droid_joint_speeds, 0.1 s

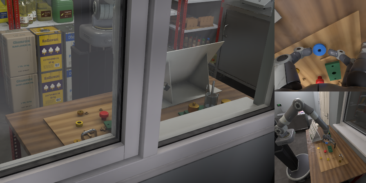R joints 13 48 3 98 -15 39 12, 628 -107 844, 3 -1 -100, 88 -48 3, 47, tips 0 -37 158, 30 125 157, 0 34 160, -30 125 157. Torso joints 802. Base. Camera 1800 -945 1641, -75 51 -43, 54 84 6

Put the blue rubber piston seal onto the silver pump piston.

[0.00, 0.00, 0.00, 0.00, 0.00, 0.00, 0.00, 0.72, 0.000, 0.046, -0.009, 0.000, 0.000, 0.000, 0.000, -0.058, -0.002, 0.000, 0.000, 0.000, 0.000, 0.000, 0.000, 0.00]
